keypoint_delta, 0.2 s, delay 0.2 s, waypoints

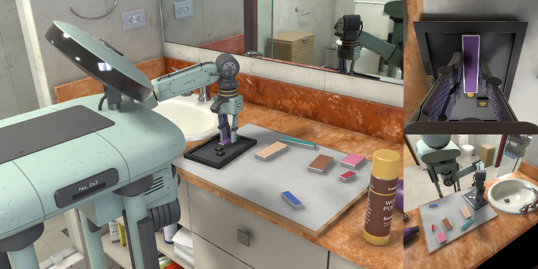R 58 626 1338, 0 100 0, 78 0 -63, 22. Base. Camera 673, -2 42 91, 100 6 0

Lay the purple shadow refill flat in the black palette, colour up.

R500499500495500504505500496 B500500500
